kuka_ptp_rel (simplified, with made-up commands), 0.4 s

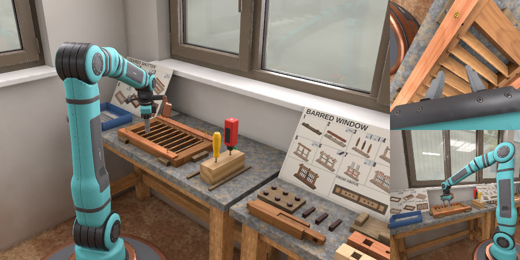R joints 3 -1 119 1 60 71, 610 -29 78, 5 1 -100, 96 27 5, 47. Camera -942 -546 797, 90 17 -41, 18 -98 -1

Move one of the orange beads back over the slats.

PTP_REL {A1 1.03, A2 -3.57, A3 3.37, A4 -0.33, A5 1.50, A6 23.54}
